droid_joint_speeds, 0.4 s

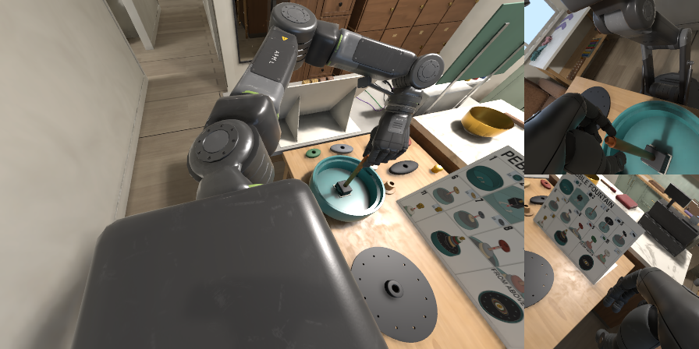R joints 92 90 -72 129 -85 67 -155, 351 -299 303, -5 13 -99, 94 33 0, 30, tips 15 24 124, 24 69 125, 6 70 125, -10 40 66, -22 40 60. L joints 107 60 -115 90 135 -85 -101, 390 299 202, 0 1 -100, 56 83 1, 12, tips 15 -28 124, 15 -66 125, 7 -43 73, -10 -39 64, -21 -39 58. Torso joints 385. Base. Head 75 56. Camera 10 68 605, 14 53 -83, 96 -26 0

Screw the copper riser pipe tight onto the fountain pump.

[-0.01, 0.00, -0.01, 0.00, -0.01, -0.01, 0.00, 0.68, 0.000, 0.000, 0.000, 0.000, 0.000, 0.000, 0.000, 0.000, 0.000, 0.000, 0.000, 0.000, 0.000, 0.000, 0.000, 0.24, 0.61, -0.13, 0.69, -0.53, 1.08, 1.85, 0.88, 0.000, 0.000, 0.000, 0.000, 0.000, 0.000, 0.000, 0.000, 0.000, 0.000, 0.000, 0.004, -0.001, 0.001, 0.004, 0.003, 0.000, 0.000, 0.000, 0.00, 0.00]
